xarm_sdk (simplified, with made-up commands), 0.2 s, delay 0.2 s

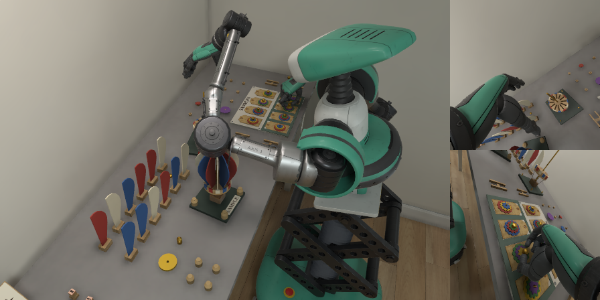R 289 -401 22, 4 3 -100, 71 70 4, 9, tips 17 30 106, 18 63 108, 6 45 71, -10 40 62, -22 39 56. L 499 -16 343, 0 0 -100, -100 0 0, 96, tips 15 12 123, 21 -106 124, 4 -106 125, -13 -107 122, -28 -104 102. Base. Camera 60 935 975, 27 -69 -68, -93 -37 0
right.set_servo_cartesian([288.7, -401.4, 21.8, 177.4, 0.3, 134.4])
right.set_gripper_position(77)
right.move_thumb(17.4, 30.2, 106.5)
right.move_index(17.8, 63.4, 107.9)
right.move_middle(6.3, 44.5, 71.3)
right.move_ring(-10.0, 39.9, 62.2)
right.move_little(-21.7, 39.3, 55.7)
left.set_servo_cartesian([499.5, -15.7, 343.0, 179.9, 0.0, -89.9])
left.set_gripper_position(850)
left.move_thumb(15.1, 12.0, 123.1)
left.move_index(21.1, -105.7, 124.2)
left.move_middle(4.0, -106.2, 125.3)
left.move_ring(-12.5, -106.9, 121.6)
left.move_little(-28.1, -104.4, 102.2)
base.move(0.0, 0.0, 0.0)

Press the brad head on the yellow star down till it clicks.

right.set_servo_cartesian([288.7, -401.2, 31.5, 177.9, 0.0, 134.4])
right.set_gripper_position(9)
right.move_thumb(17.4, 35.2, 106.5)
right.move_index(17.8, 58.5, 107.9)
right.move_middle(6.3, 43.6, 74.2)
right.move_ring(-10.0, 40.7, 66.5)
right.move_little(-20.7, 39.3, 59.7)
base.move(-0.1, -0.2, 0.0)
